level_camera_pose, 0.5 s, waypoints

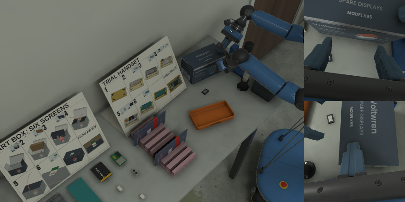R 353 1260 1304, -54 72 -43, -63 0 78, 0. L 322 1268 1193, -28 82 50, 87 0 50, 80. Base. Camera 1390, 0 79 61, 100 0 0
R588815576446572457437500578000 L581817548472582550587500550080 B500500500

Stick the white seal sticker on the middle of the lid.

R588817576446572457437500578002
